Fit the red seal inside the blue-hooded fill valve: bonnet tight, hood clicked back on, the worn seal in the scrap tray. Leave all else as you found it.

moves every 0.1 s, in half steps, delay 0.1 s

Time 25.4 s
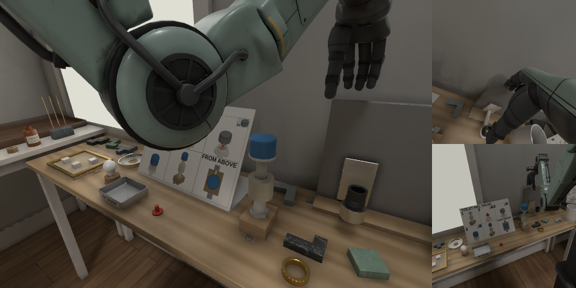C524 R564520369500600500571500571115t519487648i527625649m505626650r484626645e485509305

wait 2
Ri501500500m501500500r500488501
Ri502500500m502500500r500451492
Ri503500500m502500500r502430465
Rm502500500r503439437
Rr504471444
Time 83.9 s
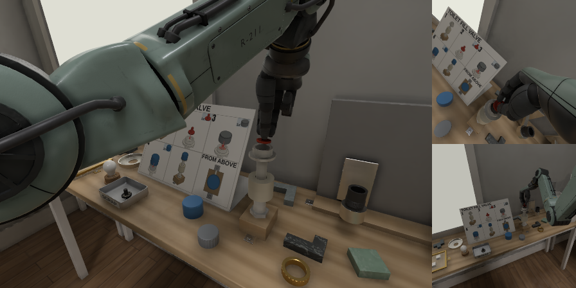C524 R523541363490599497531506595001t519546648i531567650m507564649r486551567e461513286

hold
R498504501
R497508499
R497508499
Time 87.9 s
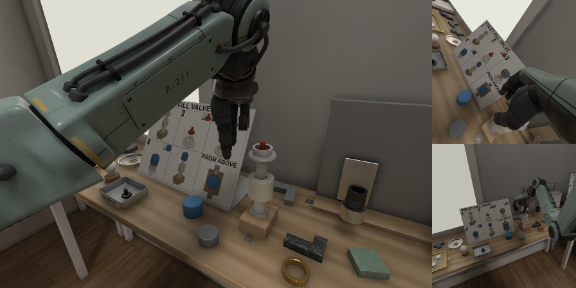C524 R501550363501600503508497600049t519522648i531591650m509590649r486548580e444521277

R458580483498482501500
R474590476498482501500
R485594471498484501500
R489596470498484501500
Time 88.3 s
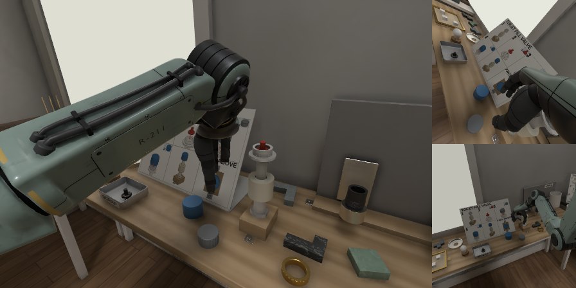C524 R492569359500600501495499600061t519516648i531596650m509596649r486548580e437524271

R492592471500484500500
R493582475500486500500
R496562480500490500500
R496540486500494500500
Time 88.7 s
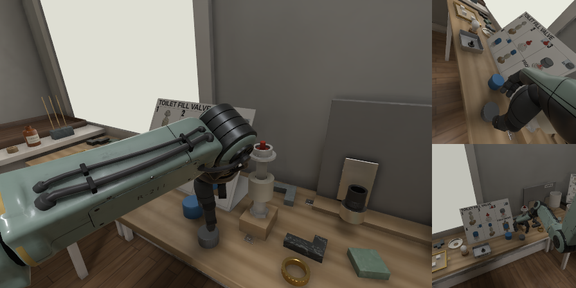C524 R491588353500600500483500599061t519516648i531596650m509596649r486548580e435525269

R499522492
hold
hold
hold
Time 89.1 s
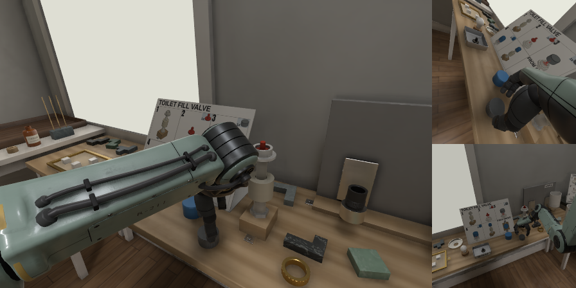C524 R490592352500600500482499598061t519516648i531596650m509596649r486548580e435525268

R500508500
R500518500
R500530500
R500536500t500503500i500498500m500499500
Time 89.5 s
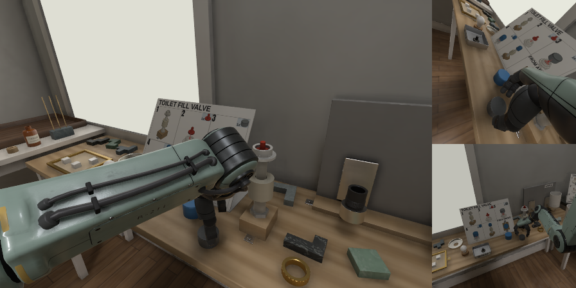C524 R490595352500600500482500598061t519516648i531596650m509596649r486548580e435525268

R498532501t500506500i500495500m500495500
R500522500t500506500m500492500
R500510500499498498500t500505500i500495500m500496500
Rt500504500i500495500m500496500
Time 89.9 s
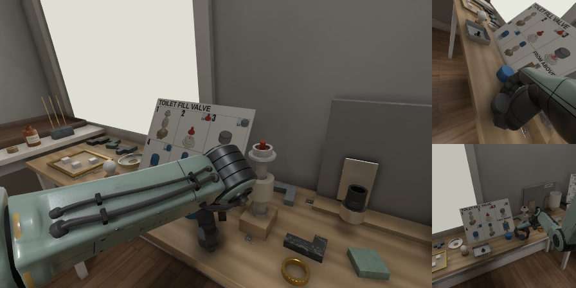C524 R490601352500600500481500598051t520521648i531592650m509590649r486548580e436524269

R500500500500500500500t500503500i500495500m500497500
Rt500499500i499500500
Rt501511498i499495499m499496499r500500498
R500494500500498500500t502525495i499489498m499491498r500500496
